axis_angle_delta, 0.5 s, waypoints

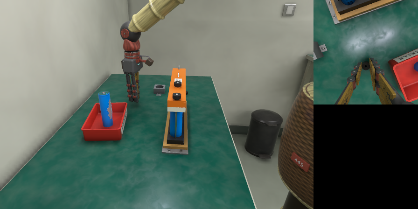R 632 -492 48, -1 0 -100, 57 82 -1, 23. Base. Camera 725 379 444, -19 -87 -45, -98 22 -1

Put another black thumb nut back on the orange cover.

position: -1.7 1.6 10.8; rotation: 0.01 0.00 1.00 52.4; gripper: 1.4
base: 0.0 0.0 0.0
